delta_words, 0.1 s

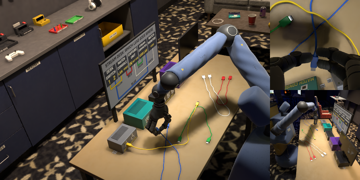R -19 1154 1243, -10 99 -4, -81 -11 -58, 7, tips 0 -17 159, 15 11 160, -15 15 160. Base. Camera 2022, -7 57 82, 99 13 0

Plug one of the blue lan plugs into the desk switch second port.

R left 40 down 3 near 28 ccw 14 tipleft 1 close 7t500515491i500489494m500488494 B500500500
